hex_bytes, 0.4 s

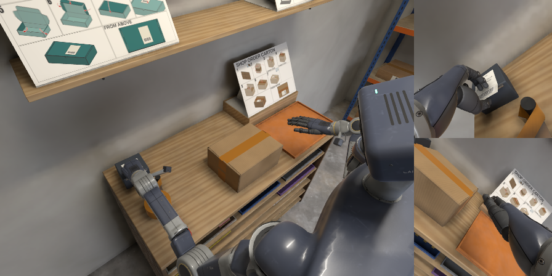R 444 779 786, -23 95 21, -72 -31 62, 29, tips 56 104 74, 27 143 97, 4 153 102, -18 144 98, -40 124 84. L -304 849 642, -24 91 33, 52 41 -75, 24, tips 15 -27 124, 24 -65 126, 7 -67 125, -10 -40 66, -22 -39 60. Base. Camera 932, 0 70 71, 100 0 0

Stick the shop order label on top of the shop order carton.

800800800800800800B308008008008008008008008008008008008008008008008048287CA800800800E478027C480080185C80180083F800800800800800800800800800800
